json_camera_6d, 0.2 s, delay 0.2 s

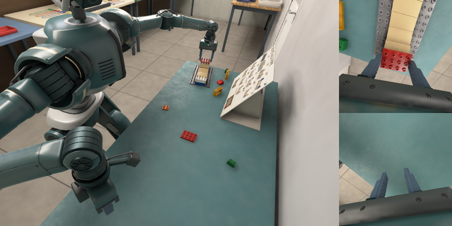R -161 218 468, -5 75 66, 61 54 -57, 39. L 245 -364 1280, -5 75 66, -97 -21 16, 63. Base. Camera 632, 5 -75 -66
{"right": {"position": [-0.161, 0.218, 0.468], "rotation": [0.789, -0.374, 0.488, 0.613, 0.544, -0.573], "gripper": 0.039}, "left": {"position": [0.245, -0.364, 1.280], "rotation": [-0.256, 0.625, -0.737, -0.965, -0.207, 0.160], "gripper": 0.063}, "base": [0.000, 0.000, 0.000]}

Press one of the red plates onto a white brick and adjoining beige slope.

{"right": {"position": [-0.161, 0.218, 0.468], "rotation": [0.789, -0.374, 0.487, 0.613, 0.544, -0.573], "gripper": 0.039}, "left": {"position": [0.247, -0.365, 1.285], "rotation": [-0.256, 0.630, -0.733, -0.965, -0.206, 0.160], "gripper": 0.055}, "base": [0.000, 0.000, 0.000]}
